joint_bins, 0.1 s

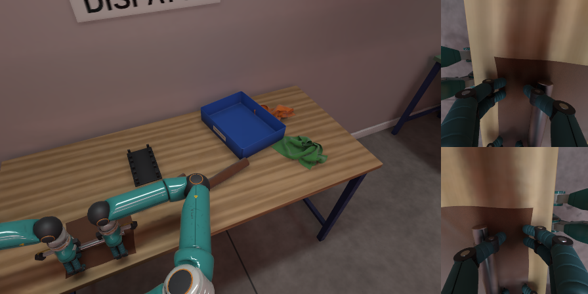R joints 99 49 -66 123 88 -95 -85, 380 -62 21, 0 0 -100, -100 1 0, 27, tips 0 -23 146, 12 21 147, -12 22 147. L joints 123 57 -95 124 -82 71 90, 386 81 21, 0 0 -100, 100 0 0, 27, tips 0 23 146, 12 -22 146, -12 -22 147. Torso joints 411. Base. Camera -136 -221 977, 63 -28 -72, -39 -92 1

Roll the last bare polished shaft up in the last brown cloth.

127 128 127 128 127 128 128 54 128 128 128 128 128 128 128 128 128 127 128 127 129 126 127 128 55 128 128 128 128 128 128 128 128 128 128 128 128 128
